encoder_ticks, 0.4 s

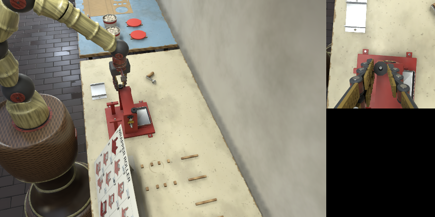R joints -3 -5 37 105 20 46 -108, 471 90 206, -3 24 -97, 99 10 0, 27. Torso joints 224. Base. Camera 383 -959 1176, 20 64 -74, 97 -26 4
2019,1986,2465,3245,2276,2572,824,27,224,0,0,2048

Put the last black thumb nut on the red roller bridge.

2011,1945,2465,3302,2292,2484,1102,17,224,0,0,2048
